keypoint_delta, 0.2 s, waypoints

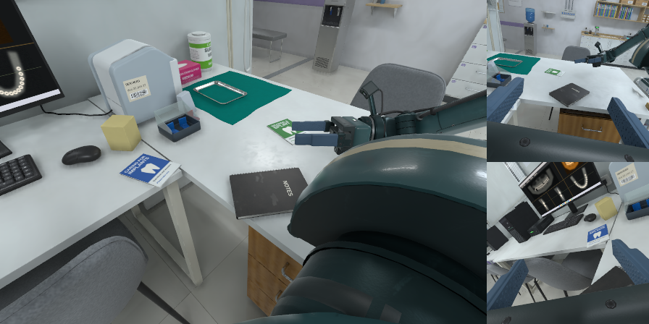R 117 262 410, -99 8 13, 15 33 93, 110. L -273 161 79, 64 7 77, 76 11 -64, 110. Camera 1258, 0 64 77, 100 0 0

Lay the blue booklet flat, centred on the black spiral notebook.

R463498534498505502502502502 L500500500
